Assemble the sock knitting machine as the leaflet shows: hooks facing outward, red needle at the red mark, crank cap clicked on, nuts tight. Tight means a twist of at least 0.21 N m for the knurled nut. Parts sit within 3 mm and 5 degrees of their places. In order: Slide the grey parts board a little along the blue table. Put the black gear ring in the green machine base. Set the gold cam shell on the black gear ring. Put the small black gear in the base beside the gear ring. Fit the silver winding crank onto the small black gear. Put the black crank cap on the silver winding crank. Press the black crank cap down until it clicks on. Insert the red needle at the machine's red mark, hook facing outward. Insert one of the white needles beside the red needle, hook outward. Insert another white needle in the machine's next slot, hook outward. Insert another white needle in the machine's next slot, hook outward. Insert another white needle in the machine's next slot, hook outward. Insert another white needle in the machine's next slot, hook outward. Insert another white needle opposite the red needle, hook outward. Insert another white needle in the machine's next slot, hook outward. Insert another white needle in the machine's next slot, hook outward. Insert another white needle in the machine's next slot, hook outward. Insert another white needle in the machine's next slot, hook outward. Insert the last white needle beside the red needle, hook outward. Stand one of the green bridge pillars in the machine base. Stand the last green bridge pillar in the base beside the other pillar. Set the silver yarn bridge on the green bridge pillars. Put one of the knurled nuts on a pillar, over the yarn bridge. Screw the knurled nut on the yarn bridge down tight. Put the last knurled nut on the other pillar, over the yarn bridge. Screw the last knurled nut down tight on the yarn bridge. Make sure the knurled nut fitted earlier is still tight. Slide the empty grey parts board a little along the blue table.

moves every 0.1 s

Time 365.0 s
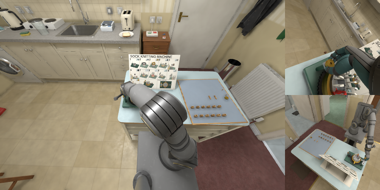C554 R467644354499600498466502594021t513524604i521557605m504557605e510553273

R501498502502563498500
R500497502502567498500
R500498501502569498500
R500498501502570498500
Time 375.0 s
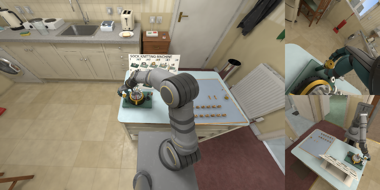C554 R467643354502600501400501505031t512517604i520561605m506562605e527555295

R501499502499426502500
R503499502499430501500
R504500502499449500500
R503500501
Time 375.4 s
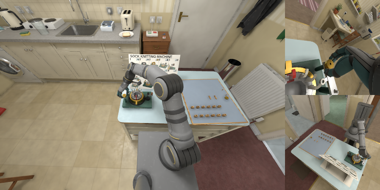C554 R467643354500600501421501439031t512517604i520561605m506562605e524567309

R502500500499489500500
hold
hold
hold
R501499500500502500500t500504500i500496500m500495500
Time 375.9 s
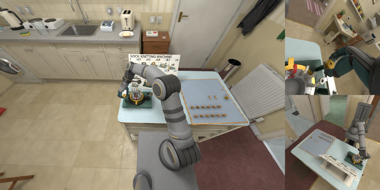C554 R467643354500600500425500434031t512517604i520561605m506562605e523570311

R501499500500504500500
R501499500500507500500t500504500i500495500m500495500
R501499500500511500500t500503500i500501500m500501500
R501499501500528500500t500503501
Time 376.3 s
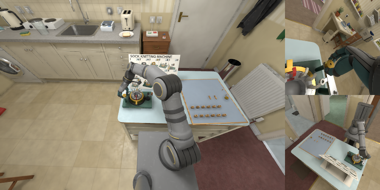C554 R467643354500600500420500440025t512521604i520558605m506559606e524568310

R501500500500546500500t501502500i499497500m499497499
R501499500500560500500t501507498i499494499m499493498e510463462
R502499499500566500500t501512496i499492498m499492497
R502499499500568500500m500494498
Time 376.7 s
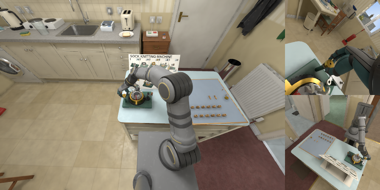C554 R467643354501600500400501492022t512522604i520557605m505556605e527558300

R502499499500568500500t502513497i499493499m500494499
R502499499501562500500t503513497
R502499499501554500500i499492498
R501500499501548500500
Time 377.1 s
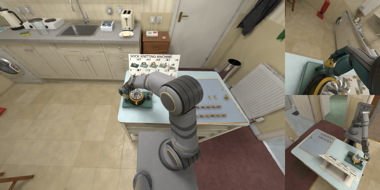C554 R467643354501600499420501560021t512523604i520558606m505556605e525551287

R501500499500545500500
R500500499500543500500e457505461
R500500500501543500500
R500500500501549499500e443523454
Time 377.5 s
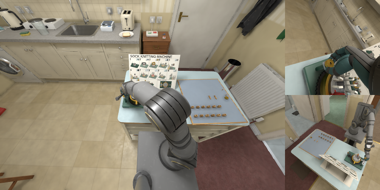C554 R467644354500600498458502591021t512524604i521558605m505556605e513552276

R500499500502557499500
R500498501502564498500
R499497501502567498500
R499497501502569498500
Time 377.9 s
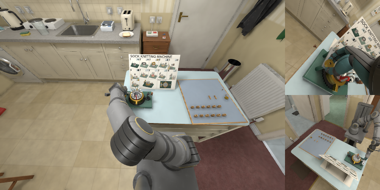C554 R468643354499600498523502597021t512522604i520557605m505555605e493565263

R499498501501568499500
R499499500501554499500
R500499500501533498500
Rt505513497
